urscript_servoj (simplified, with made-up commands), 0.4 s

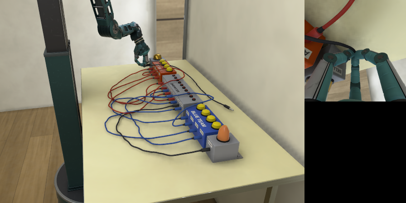R joints -52 10 76 -32 -88 -61, 359 280 824, 12 27 -96, -50 85 17, 0, tips 0 -9 153, 6 3 149, -8 4 154. Torso joints 804. Base. Camera 8 -1398 1417, 21 87 -45, 97 -24 -1
servoj([-0.9015, 0.1829, 1.3190, -0.5617, -1.5287, -1.0628])
rq_move(255)
set_thumb([0.000, -0.009, 0.153])
set_index([0.006, 0.003, 0.149])
set_middle([-0.008, 0.004, 0.154])
set_torso([0.804])
set_base([0.000, 0.000, 0.0000])

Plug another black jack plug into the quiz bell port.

servoj([-0.8902, 0.1961, 1.2996, -0.5727, -1.5060, -1.0527])
rq_move(189)
set_thumb([0.000, 0.023, 0.131])
set_index([-0.022, -0.013, 0.123])
set_middle([0.029, -0.018, 0.117])
set_base([0.000, 0.000, -0.0003])
